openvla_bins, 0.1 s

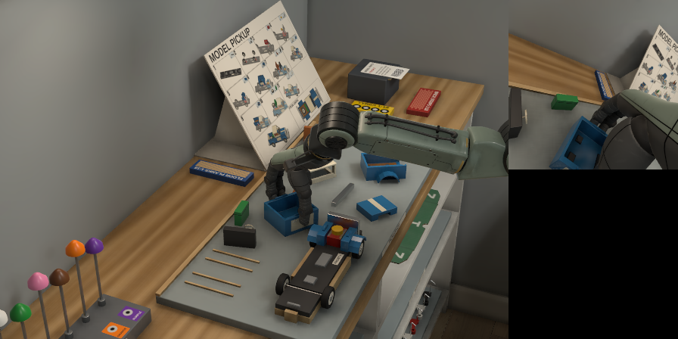R 74 74 1636, 2 87 50, -52 -42 74, 75, tips 20 8 149, 30 102 150, 8 102 150, -13 49 72. Camera 937, -2 -87 -50

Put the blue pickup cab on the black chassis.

128 124 126 128 128 128 134 128 128 128 128 128 128 128 128 128 128 128 126
